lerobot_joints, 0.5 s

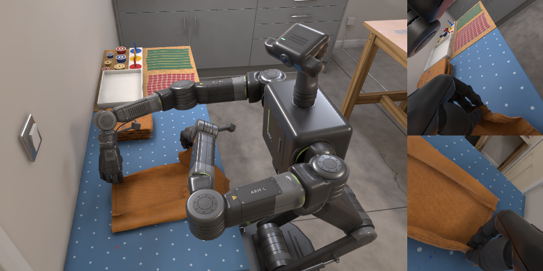R joints 87 13 -76 40 105 -79 -71, 624 -78 841, 0 -8 -100, -7 99 -8, 0, tips 15 39 125, 21 53 126, 5 53 126, -13 47 121, -28 49 109. L joints 91 12 -90 114 65 -53 30, 334 -151 887, 3 -9 -100, -19 98 -9, 0, tips 17 -49 120, 25 -60 126, 4 -54 124, -13 -51 121, -28 -54 110. Torso joints 223. Base. Camera 455 707 1714, -13 -74 -66, -99 15 2
{"right_j1.pos": 86.8, "right_j2.pos": 12.8, "right_j3.pos": -76.0, "right_j4.pos": 39.6, "right_j5.pos": 105.3, "right_j6.pos": -79.0, "right_j7.pos": -71.4, "right_grip.pos": 0, "right_thumb_x.pos": 15.3, "right_thumb_y.pos": 39.3, "right_thumb_z.pos": 125.5, "right_index_x.pos": 21.1, "right_index_y.pos": 53.2, "right_index_z.pos": 126.4, "right_middle_x.pos": 5.1, "right_middle_y.pos": 53.2, "right_middle_z.pos": 125.6, "right_ring_x.pos": -12.6, "right_ring_y.pos": 47.2, "right_ring_z.pos": 121.5, "right_little_x.pos": -28.1, "right_little_y.pos": 49.0, "right_little_z.pos": 108.7, "left_j1.pos": 91.2, "left_j2.pos": 12.0, "left_j3.pos": -90.0, "left_j4.pos": 114.2, "left_j5.pos": 64.7, "left_j6.pos": -53.0, "left_j7.pos": 29.8, "left_grip.pos": 0, "left_thumb_x.pos": 17.5, "left_thumb_y.pos": -49.1, "left_thumb_z.pos": 119.6, "left_index_x.pos": 24.6, "left_index_y.pos": -59.6, "left_index_z.pos": 125.8, "left_middle_x.pos": 3.5, "left_middle_y.pos": -54.5, "left_middle_z.pos": 123.8, "left_ring_x.pos": -12.6, "left_ring_y.pos": -51.4, "left_ring_z.pos": 121.3, "left_little_x.pos": -27.6, "left_little_y.pos": -53.6, "left_little_z.pos": 109.5, "t1.pos": 222.5, "forward.pos": 0.0, "left.pos": 0.0, "turn_left.pos": 0.0}

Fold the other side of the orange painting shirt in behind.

{"right_j1.pos": 89.0, "right_j2.pos": 9.2, "right_j3.pos": -77.9, "right_j4.pos": 38.6, "right_j5.pos": 102.4, "right_j6.pos": -79.9, "right_j7.pos": -67.6, "right_grip.pos": 0, "right_thumb_x.pos": 19.3, "right_thumb_y.pos": 77.1, "right_thumb_z.pos": 106.5, "right_index_x.pos": 19.1, "right_index_y.pos": 31.0, "right_index_z.pos": 116.2, "right_middle_x.pos": 5.1, "right_middle_y.pos": 43.4, "right_middle_z.pos": 120.8, "right_ring_x.pos": -12.5, "right_ring_y.pos": 46.7, "right_ring_z.pos": 121.2, "right_little_x.pos": -28.0, "right_little_y.pos": 49.0, "right_little_z.pos": 108.7, "left_j1.pos": 90.9, "left_j2.pos": 25.9, "left_j3.pos": -87.1, "left_j4.pos": 121.9, "left_j5.pos": 75.6, "left_j6.pos": -46.6, "left_j7.pos": 14.0, "left_grip.pos": 0, "left_thumb_x.pos": 19.1, "left_thumb_y.pos": -67.6, "left_thumb_z.pos": 109.5, "left_index_x.pos": 20.3, "left_index_y.pos": -39.8, "left_index_z.pos": 117.6, "left_middle_x.pos": 4.2, "left_middle_y.pos": -48.7, "left_middle_z.pos": 120.9, "left_ring_x.pos": -12.6, "left_ring_y.pos": -51.3, "left_ring_z.pos": 121.3, "left_little_x.pos": -27.6, "left_little_y.pos": -53.5, "left_little_z.pos": 109.5, "t1.pos": 222.5, "forward.pos": -0.1, "left.pos": 0.0, "turn_left.pos": 0.0}
